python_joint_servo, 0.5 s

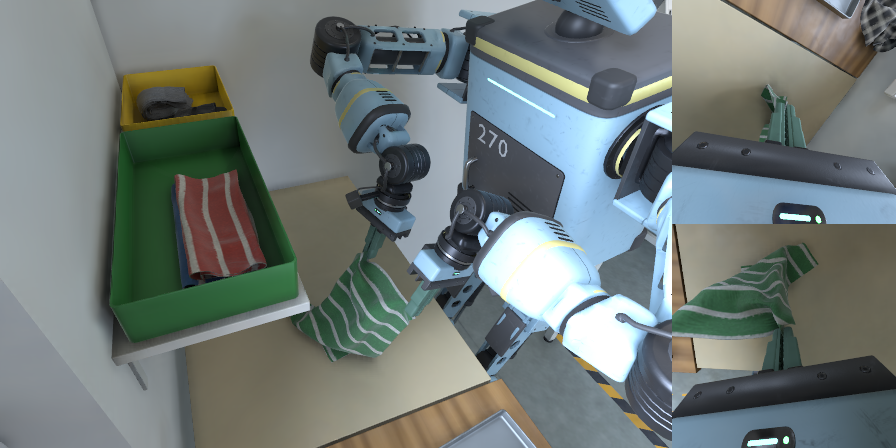R joints 110 13 -113 116 73 -71 -89, 373 -17 961, 26 0 -97, 27 -96 7, 2. L joints 89 44 -94 137 50 -89 14, 369 157 976, 42 0 -91, 89 18 41, 2. Torso joints 502. Base. Camera 669 521 1553, -29 -71 -65, -93 36 1
right.servo_j([1.916, 0.229, -1.977, 2.024, 1.268, -1.236, -1.559])
right.gripper.move(0.002)
left.servo_j([1.550, 0.776, -1.646, 2.389, 0.868, -1.559, 0.245])
left.gripper.move(0.002)
torso.move(0.502)
base.move(0.000, 0.000, 0.000)

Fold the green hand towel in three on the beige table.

right.servo_j([1.858, 0.252, -1.993, 2.155, 1.229, -1.264, -1.343])
right.gripper.move(0.000)
left.servo_j([1.479, 0.713, -1.653, 2.411, 0.971, -1.599, 0.318])
left.gripper.move(0.000)
